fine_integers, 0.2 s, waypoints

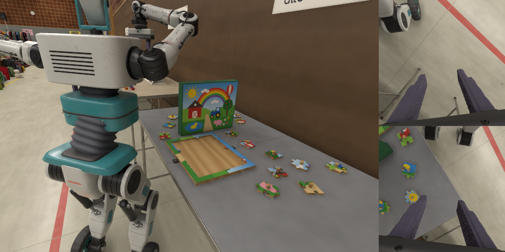R 397 -7 358, 0 0 -100, 0 100 0, 58. L 310 369 126, 0 0 -100, 0 100 0, 59. Base. Camera -587 -542 458, 89 23 -40, 26 -96 4
39722,-668,35789,5,31408,25,5826,30988,36857,12639,36,-31393,-19,5853,0,0,0

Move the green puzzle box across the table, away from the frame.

39749,-680,35763,-1,31417,0,5826,31047,36838,12654,22,-31421,-2,5853,609,5,-962
